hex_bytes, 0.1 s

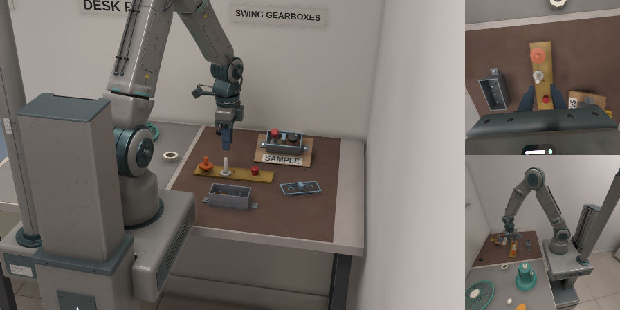R -11 750 1444, 0 100 1, 20 -1 98, 32. Base. Camera 856, 0 48 88, 100 0 0

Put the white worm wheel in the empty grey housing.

8037F981C800800800B58800800800
